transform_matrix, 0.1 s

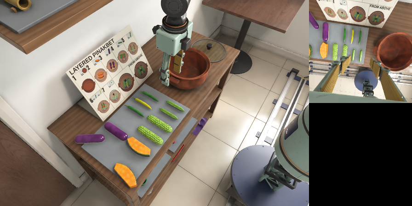R 685 220 1020, 0 -1 -100, 0 -100 1, 81. Camera 358 786 1703, 35 -47 -81, -81 -59 -1
matrix: 1.000 -0.004 -0.003 0.685 -0.004 -1.000 -0.014 0.220 -0.002 0.014 -1.000 1.020; gripper: 0.081

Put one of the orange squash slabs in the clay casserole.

matrix: 1.000 -0.003 0.001 0.671 -0.003 -1.000 0.001 0.268 0.001 -0.001 -1.000 0.994; gripper: 0.070
